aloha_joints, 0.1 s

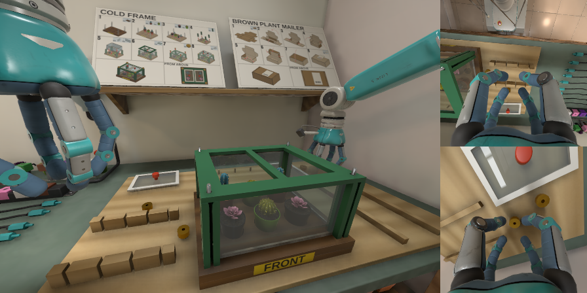R joints 87 64 -113 64 -62 62 -101, 540 -473 904, 0 0 -100, 32 -95 0, 39, tips 0 -26 123, 27 0 123, 0 27 123, -26 0 123. L joints 99 47 -79 122 -78 82 -127, 334 99 1040, 0 0 -100, -75 66 0, 29, tips 0 21 123, 21 0 123, 0 -21 123, -21 0 123. Torso joints 470. Base. Camera 168 -22 1109, 93 -22 -29, -23 -97 0
[1.722, 0.821, -1.378, 2.132, -1.354, 1.428, -2.221, 0.23, 0.000, 0.021, 0.123, 0.021, 0.000, 0.123, 0.000, -0.021, 0.123, -0.021, 0.000, 0.123, 1.523, 1.114, -1.978, 1.118, -1.074, 1.083, -1.758, 0.31, 0.000, -0.026, 0.123, 0.027, 0.000, 0.123, 0.000, 0.027, 0.123, -0.026, 0.000, 0.123, 0.470, 0.000, 0.000, 0.000]

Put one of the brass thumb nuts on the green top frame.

[1.722, 0.821, -1.378, 2.132, -1.353, 1.428, -2.222, 0.24, 0.000, 0.022, 0.123, 0.021, 0.000, 0.123, 0.000, -0.022, 0.123, -0.021, 0.000, 0.123, 1.510, 1.112, -1.977, 1.114, -1.076, 1.069, -1.758, 0.31, 0.000, -0.026, 0.123, 0.028, 0.000, 0.123, 0.000, 0.027, 0.123, -0.027, 0.000, 0.123, 0.470, 0.000, 0.000, 0.000]
